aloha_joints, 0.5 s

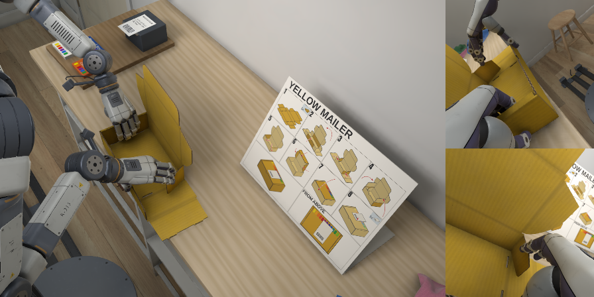R joints -27 13 -31 124 -37 -60 60, 339 -112 927, 19 9 -98, 95 -27 16, 96, tips 15 -12 123, 21 104 125, 4 113 123, -12 107 122, -28 105 102. L joints 59 46 -108 99 102 -26 -64, 370 107 892, -1 -7 -100, 9 99 -7, 7, tips 17 -36 123, 22 -58 124, 5 -58 123, -12 -61 121, -27 -63 109. Torso joints 900. Base. Camera 72 -798 1907, 38 51 -77, 80 -60 0
[1.030, 0.801, -1.892, 1.732, 1.787, -0.451, -1.120, 0.07, 0.017, -0.036, 0.123, 0.022, -0.058, 0.124, 0.005, -0.058, 0.123, -0.012, -0.061, 0.121, -0.027, -0.063, 0.109, -0.476, 0.229, -0.548, 2.162, -0.650, -1.045, 1.041, 1.00, 0.015, -0.012, 0.123, 0.021, 0.104, 0.125, 0.004, 0.113, 0.123, -0.012, 0.107, 0.122, -0.028, 0.105, 0.102, 0.900, 0.000, 0.000, 0.000]

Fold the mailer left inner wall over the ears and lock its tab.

[1.040, 0.766, -1.913, 1.701, 1.762, -0.466, -1.069, 0.00, 0.020, -0.071, 0.104, 0.020, -0.041, 0.117, 0.004, -0.052, 0.120, -0.012, -0.056, 0.121, -0.028, -0.059, 0.109, -0.471, 0.232, -0.544, 2.154, -0.633, -1.046, 1.039, 0.94, 0.015, -0.010, 0.124, 0.021, 0.106, 0.125, 0.004, 0.108, 0.125, -0.012, 0.106, 0.122, -0.028, 0.105, 0.102, 0.899, 0.000, 0.000, 0.000]
